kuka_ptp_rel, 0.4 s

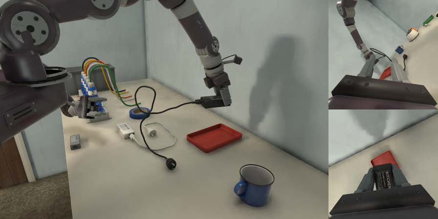R joints 49 67 -6 78 -10 16 -152, 446 -652 186, 24 -35 -90, -92 -38 -10, 50. L joints -22 98 18 39 -86 -103 143, 373 -174 161, -40 -89 24, -50 -1 -87, 46. Torso joints 837. Camera -364 -538 465, 91 14 -38, 15 -99 -1

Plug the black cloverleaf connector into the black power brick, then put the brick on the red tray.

R: PTP_REL {A1 -2.44, A2 15.31, A3 -0.62, A4 -17.35, A5 -10.53, A6 5.31, A7 9.65}
R: GRIP(39.4)
L: PTP_REL {A1 -0.02, A2 -0.44, A3 0.39, A4 0.41, A5 -0.09, A6 -0.02, A7 -0.45}
